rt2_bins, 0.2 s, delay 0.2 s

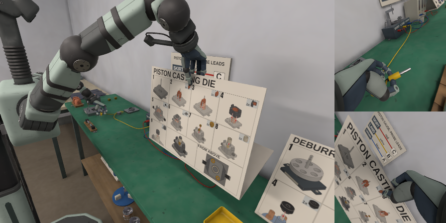R 462 -539 447, 7 0 -100, 96 25 7, 0, tips 13 32 104, 19 43 106, 4 40 103, -10 38 101. L 437 338 42, -18 -43 -89, -92 39 0, 3, tips 15 -27 90, 17 -48 92, 6 -38 53, -8 -35 47. Base. Camera 75 -927 570, 56 74 -38, 80 -60 0

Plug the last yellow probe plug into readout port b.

0 128 128 128 128 128 128 255 128 128 128 128 128 128 128 128 128 128 128 128 112 105 144 127 128 129 255 129 125 126 128 131 125 128 128 128 128 128 128 128 128 128
